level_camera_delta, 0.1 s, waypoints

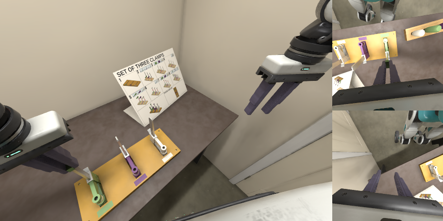R 301 268 264, 0 100 0, -100 0 -8, 50. L -256 316 106, -8 99 9, -78 0 -63, 12. Base. Camera 1336, 0 72 70, 100 0 0

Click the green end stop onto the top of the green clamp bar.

R500500500 L500500499500500499516
